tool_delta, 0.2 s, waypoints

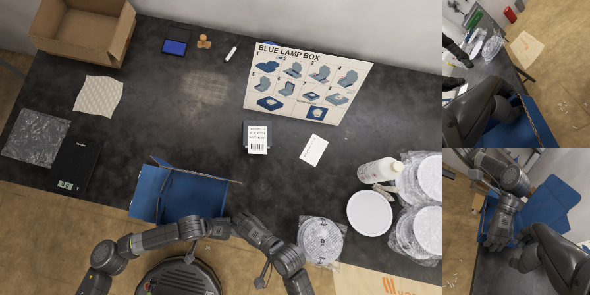R 74 967 -61, -13 98 12, -77 -18 61, 28, tips 15 26 124, 21 69 125, 4 68 125, -12 68 122, -27 71 109. L -4 1083 -72, -5 99 10, -97 -7 22, 4, tips 15 -34 124, 20 -53 125, 4 -53 125, -12 -59 120, -28 -56 109. Base. Camera 1113, 0 97 23, 100 0 0

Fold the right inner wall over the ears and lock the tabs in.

R491499506500501500501t500500500i500501500m500501500r500500500l500500500 L494496505499501500496t501482494i500510496m501505498r500500500l500499500 B530489500
